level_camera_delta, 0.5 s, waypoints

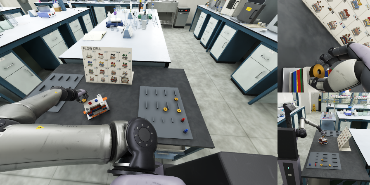R -359 506 375, 0 100 0, 18 1 98, 21, tips 12 22 105, 20 56 106, 6 56 105, -9 34 56. Base. Head -86 49. Camera 605, 0 75 66, 100 0 0

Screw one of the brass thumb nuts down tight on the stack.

R500500500500500500482t503530487i497482494m499485494r501500495 B500500500 E500500
